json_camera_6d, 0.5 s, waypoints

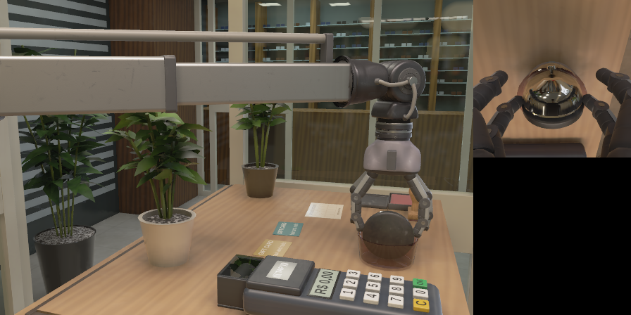R 268 115 825, 0 99 16, 94 5 -33, 103, tips 18 -60 147, 18 59 147, -18 46 149, -18 -45 149. Camera 320, -1 -98 -17
{"arm": {"position": [0.268, 0.115, 0.825], "rotation": [0.332, -0.150, 0.931, 0.943, 0.052, -0.328], "gripper": 0.103, "thumb": [0.018, -0.060, 0.147], "index": [0.018, 0.059, 0.147], "middle": [-0.018, 0.046, 0.149], "ring": [-0.018, -0.045, 0.149]}}

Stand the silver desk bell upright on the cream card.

{"arm": {"position": [0.268, 0.110, 0.824], "rotation": [0.332, -0.151, 0.931, 0.943, 0.051, -0.328], "gripper": 0.103, "thumb": [0.018, -0.060, 0.147], "index": [0.018, 0.060, 0.146], "middle": [-0.018, 0.030, 0.149], "ring": [-0.018, -0.029, 0.148]}}
